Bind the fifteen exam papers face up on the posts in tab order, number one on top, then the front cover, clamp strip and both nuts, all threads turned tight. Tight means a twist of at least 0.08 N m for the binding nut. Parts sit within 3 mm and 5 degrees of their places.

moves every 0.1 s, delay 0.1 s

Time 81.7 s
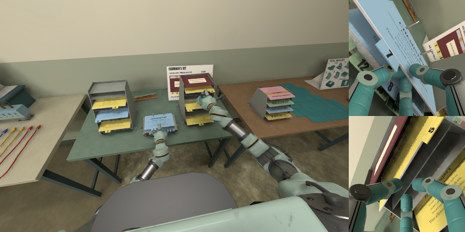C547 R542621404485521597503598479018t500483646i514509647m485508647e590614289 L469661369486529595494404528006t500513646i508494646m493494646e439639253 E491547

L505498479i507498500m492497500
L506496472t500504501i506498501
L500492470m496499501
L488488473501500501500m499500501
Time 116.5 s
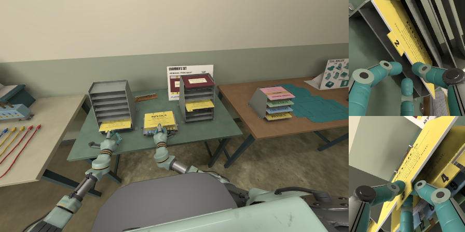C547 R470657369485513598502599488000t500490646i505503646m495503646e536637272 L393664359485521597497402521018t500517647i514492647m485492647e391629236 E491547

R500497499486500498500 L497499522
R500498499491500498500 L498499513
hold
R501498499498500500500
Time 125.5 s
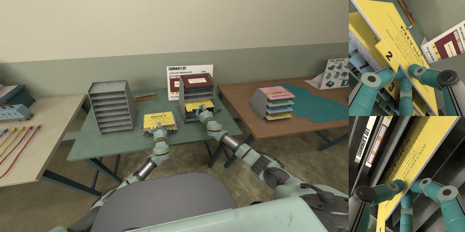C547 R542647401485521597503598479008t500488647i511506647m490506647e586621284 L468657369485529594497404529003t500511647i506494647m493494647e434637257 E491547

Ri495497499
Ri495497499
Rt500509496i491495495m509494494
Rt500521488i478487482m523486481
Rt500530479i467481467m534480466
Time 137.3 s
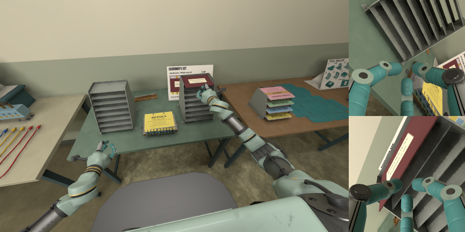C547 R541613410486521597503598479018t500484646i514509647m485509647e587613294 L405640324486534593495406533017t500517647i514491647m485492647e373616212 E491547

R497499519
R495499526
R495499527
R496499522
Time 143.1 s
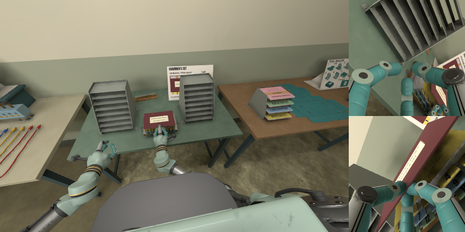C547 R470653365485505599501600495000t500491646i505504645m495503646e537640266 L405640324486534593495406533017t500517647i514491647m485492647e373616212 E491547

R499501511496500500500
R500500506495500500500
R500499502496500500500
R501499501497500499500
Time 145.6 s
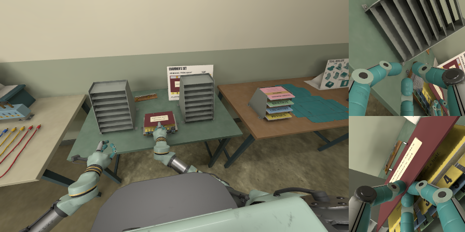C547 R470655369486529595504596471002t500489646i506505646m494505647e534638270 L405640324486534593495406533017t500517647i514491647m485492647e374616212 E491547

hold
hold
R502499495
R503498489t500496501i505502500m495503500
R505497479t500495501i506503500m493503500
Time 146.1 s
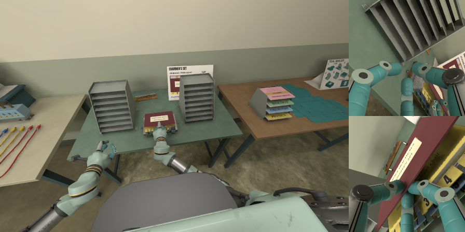C547 R470655369486529595504596471005t500487645i507505646m493505646e534638270 L405640324486534593495406533017t500517647i514491647m485492647e374616212 E491547

R508496471m493503501
R516495465499500500500t500499501i504501501
R526493464497500499500
R539493467495500499500
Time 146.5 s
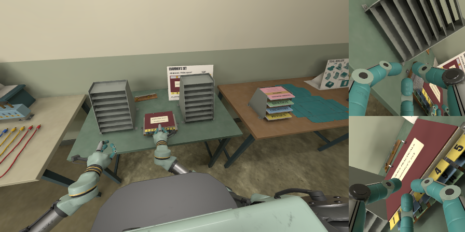C547 R472654361486529595505596471017t500483646i513508646m486508646e537640264 L406640324486534593495406533017t500517647i514491647m485492647e374616212 E491547

R552493472494500499500
R560494476493500499500
R565494478492500499500
R566494479491500499500
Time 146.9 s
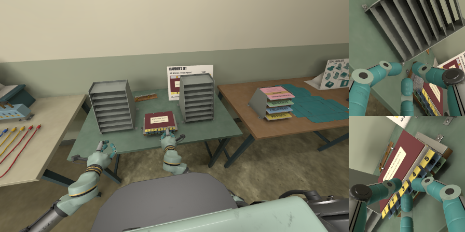C547 R483653353486534593505594466017t500483647i514508647m485508647e549643255 L406640324486534593495406533017t500517647i514491647m485492647e374616213 E491547

R567495479491500498500
R567497480490500498500
R567499480489500498500
R567500481487500498500
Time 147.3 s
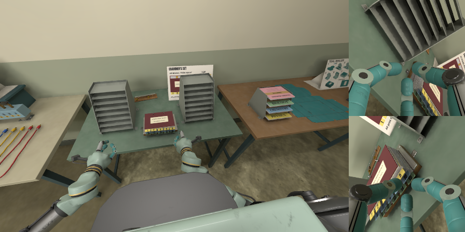C547 R506652345487545588507589456017t500483647i514508647m485508647e567641249 L405640325486534593495406533017t500517647i514491647m485492647e373616212 E491547

R567501481487500498500
R567501481486500498500
R567502481486500498500
R565502482486500497500
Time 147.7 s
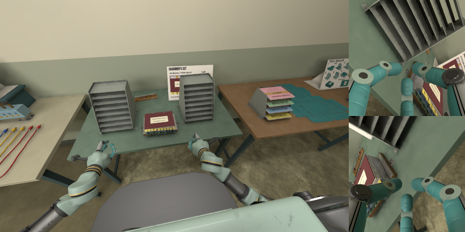C547 R524653340487555582508583445017t500483647i514508647m485509647e586635246 L405640325486534593495406533017t500517647i514491647m485492647e373616213 E491547

R560502483487500498500e555462494
R549501486490501498500
R536500489493501499500
R521499493496500499500
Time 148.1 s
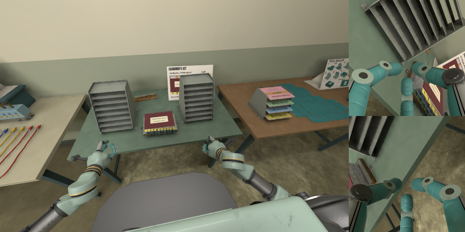C547 R546654333489568572510573433017t500483647i514508647m485509647e604623243 L405640325486534593495406533017t500517647i514491647m485492647e373616213 E491547

hold
hold
hold
hold
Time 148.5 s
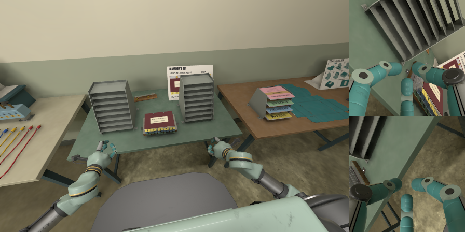C547 R551654331489571570511571430017t500483647i514508647m485509647e609619243 L405640325486534593495406533017t500517647i514491647m485492647e373616213 E491547

hold
hold
R499500499
hold
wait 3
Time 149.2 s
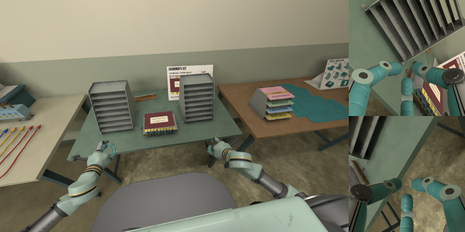C547 R551655331489571570511571430017t500483647i514508647m485509647e609619243 L405640325486534593495406533017t500517647i514491647m485492647e373616213 E491547

Rt500497501i503502501m497502501
Rt500481505i517510505m484509505
Rt500462505i537522505m464521505
Rt500443499i549528500m452528500
Rt500455496i542524495m458524495
Rt500472495
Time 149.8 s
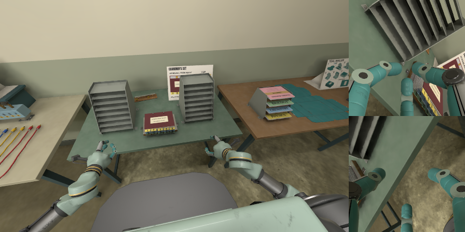C547 R551655331489571570511571430089t500447653i546526653m455526653e609619243 L405640325486534593495406533017t500517647i514491647m485492647e373616213 E491547

Rt500488496
hold
hold
R505495489t500507500i496498500m504498500
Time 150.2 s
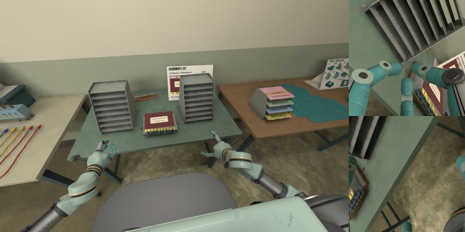C547 R551655331489571570511571430142t500418647i570540647m430540647e609619243 L405640325486534593495406533017t500517647i514491647m485492647e373616213 E491547

R509492480t500515500i490495500m510494500
R510492480t500513500i490495500m510494500
R507494486t500509499i491495499m509495499
R503497494t500505500i491495500m509495500
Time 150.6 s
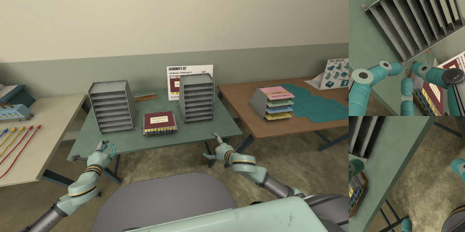C547 R552654328489571570511571430130t500428647i564537647m437537647e612616239 L405640325486534593495406533017t500517647i514491647m485492647e373616212 E491547

Rt500504500i491494500m510495500
Rt500505500i490494500m510494500
Rt500506500i491494500m510494500
Rt500508500i490495500m510494500
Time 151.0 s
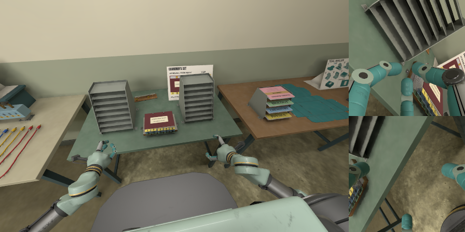C547 R553653326489571570511571430105t500436647i551530647m449530647e612615239 L405640325486534593495406533017t500517647i514491647m485492647e373616213 E491547

Rt500508500i490494500m510494499
R500500498t500508500i490494497m510494496
R500501497t500508500i490494492m510494491e504496503
R500502494501500499500t500508500i490494489m512493487e509490506
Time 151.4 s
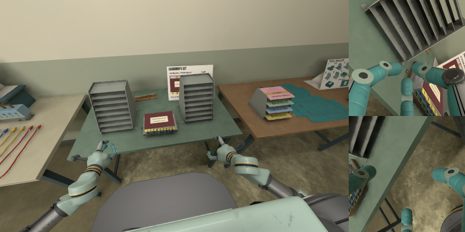C547 R553653326489571570511571430081t500446647i540523646m461522646e612615239 L405640325486534593495406533017t500517647i514491647m485492647e373616213 E491547

R501503492502500499500t500511497i490494489m510494490e515482510
R502504488t500512492i492495492m504498494e519476513
R504506484502499500500t500512489i497498496m503498498e523469515
R506508478502498501500t500512489i497499499e526463517
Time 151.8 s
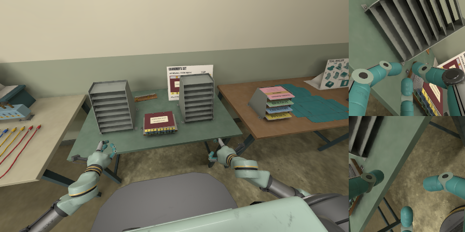C547 R553654324490570571512572431053t500459643i527515634m474515633e616611241 L405640325486534593495406533017t500517647i514491647m485492647e373616213 E491547

R510509473t500510496i497498499m503498499e528458517
R514510467500497502500t500507501i488493494m512493494e528452518
R519509462499497502500t500496503i499500500m501500500e527448517
R523508457497496503500t500498497e525444516 L500498499
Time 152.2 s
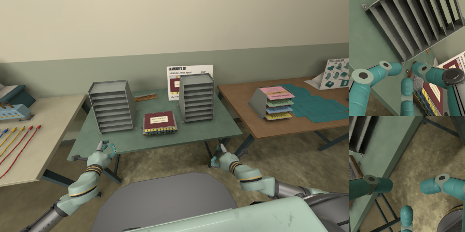C547 R555657318488568572512573433041t500471635i524514632m476514632e624599246 L405640325486534593495406533017t500517647i514491647m485492647e373616213 E491547

R527506454495497504500t500500496e522443514
R530504452493497504500e519442514
R532501451492498504500t500504498i494496497m506496497e515445511
R532499453491499503500t500499499i501500500m499500500e512449508
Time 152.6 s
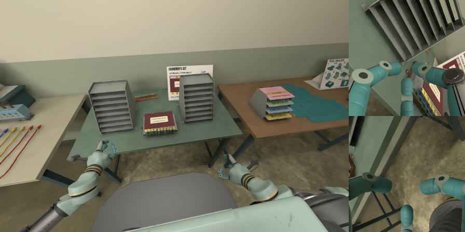C547 R563660303483571569512571430040t500471633i523514632m477514632e632581250 L405640325486534593495406533017t500517647i514491647m485492647e373616213 E491547

R530497457491500503500t500501500e508455507
R526496462492500502500
R521495470493500502500
R515496478495500501500
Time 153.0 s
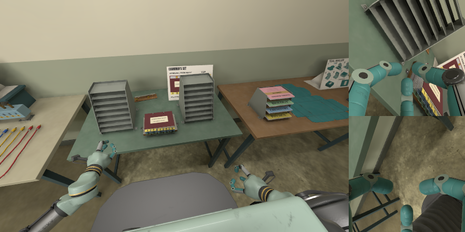C547 R572659289480576562510564424039t500472632i523513632m476513632e635566253 L405639325486534593495406533017t500517647i514491647m485492647e373616213 E491547

R509497487
hold
R501498497
hold
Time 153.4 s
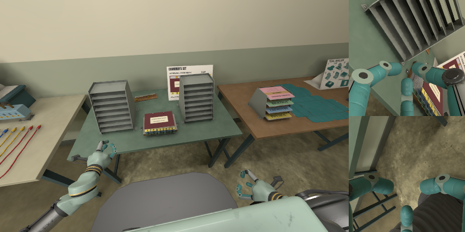C547 R576659284479578558510561421039t500472632i524514632m476514632e635561253 L405640325486534593495406533017t500517647i514491647m485492647e373616213 E491547

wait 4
R500499498
R503498495499501500500
R508497489497501500500
R514495481495501501500
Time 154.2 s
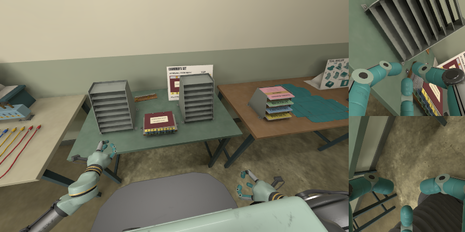C547 R576659283479579558510561421039t500472632i524514632m476514632e635560253 L405640325486534593495406533017t500517647i514491647m485492647e373616213 E491547

R520492472493502501500
R527488463491503501500e500464501 Le500500501
R533484454488505501500e499457500
R538478446486507501500e498448498
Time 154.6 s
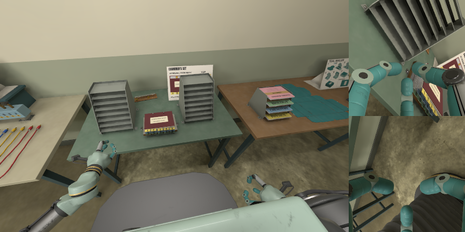C547 R582657276479582553507555417039t500472632i524514632m476514632e636553254 L405640325486534593495406533017t500517647i514491647m485492647e373616213 E491547

R542472438483509501500e494443497
R544465431481512500500e491438495
R544459426480514499500e487437493
R542453423479517498500e484434491
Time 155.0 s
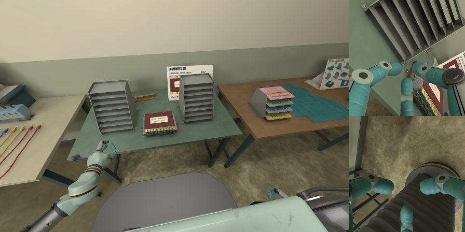C547 R594650258482590540499541409039t500472632i524514632m476514632e634537253 L405640325486534593495406533017t500517647i514491647m485492647e372616213 E491547

R537448422479520498500e480436489
R530445423480522497500e477439487
R523444426481522497500e475443486
R515446431483522496500e475449486
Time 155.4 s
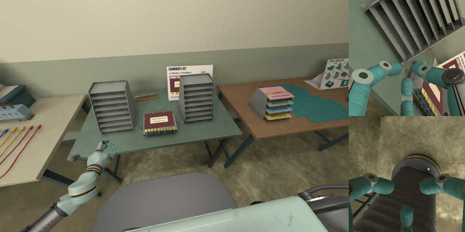C547 R607635233491597522481520404040t500472632i524514632m476514632e629517250 L405640325486534593495406533017t500517647i514491647m485492647e372616213 E491547

R509450438485521497500e475455487
R503457447488519497500e478463488
R500465458490516497500e481472490
R499474469493512498500e485479493
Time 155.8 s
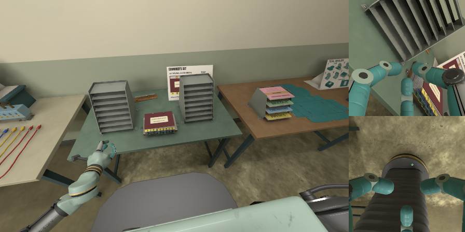C547 R611619213497600507459505409040t500472632i524514632m476514632e621502245 L405640325486534593495406533017t500517647i514491647m485492647e373616213 E491547

R499483480495508499500
R499491489
hold
hold
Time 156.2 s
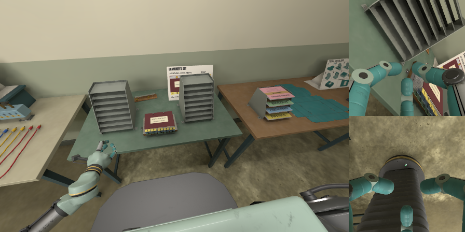C547 R611612205500600500449500414040t500472632i524514632m476514632e617496244 L405640325486534593495406533017t500517647i514491647m485492647e373616213 E491547

hold
hold
B501500502
B502499507
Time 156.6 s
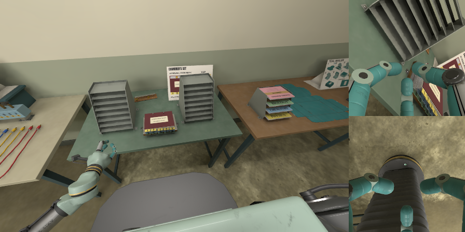C547 R611612204500600500449499414040t500472632i524514632m476514632e617496244 L405640325486534593495406533017t500517647i514491647m485492647e373616213 E491547

B504498513
B507497520
B509496527
B511496533
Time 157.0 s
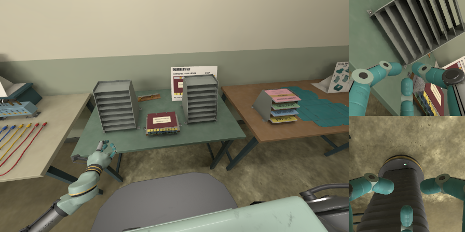C547 R611612204500600500449500414040t500472632i524514632m476514632e617496243 L405639325486534593495406533017t500517647i514491647m485492647e372616215 E491547

B513495539
B515494545
B517493552
B519493557
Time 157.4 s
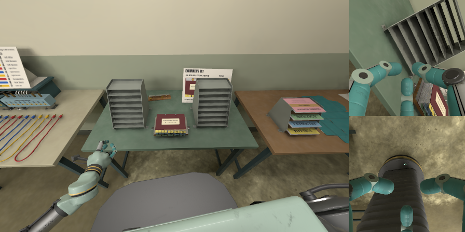C547 R611612204499600500449500414040t500472632i524514632m476514632e617496241 L405640325486534593495406533017t500517647i514491647m485492647e372616215 E491547

B521493562
B522492566
B524492571
B525491575
